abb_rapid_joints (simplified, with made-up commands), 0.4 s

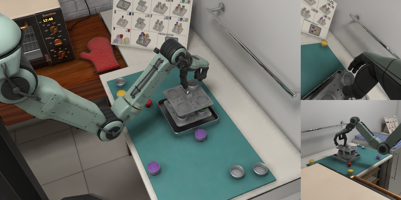R joints -25 27 103 5 -93 -7, 630 296 952, 0 0 -100, 84 55 0, 55, tips 20 19 149, 31 92 150, 8 94 150, -13 49 71. Torso joints 623. Camera 385 -657 1866, 5 69 -72, 99 -13 -6
MoveAbsJ [-24.9,26.9,103.0,4.9,-93.1,-6.6], v10, fine, tool0;
g_MoveTo 54.7;
Set_thumb [19.6,19.2,148.6];
Set_index [31.1,92.3,149.8];
Set_middle [8.3,93.6,149.8];
Set_ring [-13.2,49.4,70.6];
Set_torso [623.2];

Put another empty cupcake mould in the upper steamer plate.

MoveAbsJ [-30.8,25.8,110.5,0.6,-99.1,-1.0], v200, fine, tool0;
g_MoveTo 53.5;
Set_thumb [19.5,20.2,148.6];
Set_index [31.1,92.1,149.8];
Set_middle [8.3,92.6,149.8];
Set_ring [-13.2,48.4,79.0];
